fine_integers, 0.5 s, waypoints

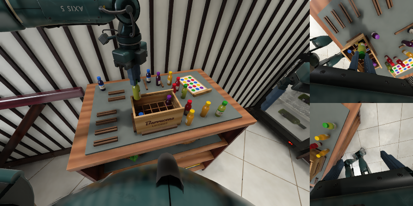R 335 -335 231, 0 0 -100, -43 -90 0, 110. L 464 110 221, 0 0 -100, 91 -43 0, 17. Base. Head 5 45. Camera 110 7 466, 70 6 -71, 9 -100 0
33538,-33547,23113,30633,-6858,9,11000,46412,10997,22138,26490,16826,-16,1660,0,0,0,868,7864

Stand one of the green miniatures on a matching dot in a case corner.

33546,-33550,23103,30632,-6858,6,11000,46423,10960,15675,26558,16868,37,0,-9,8,1,847,7864
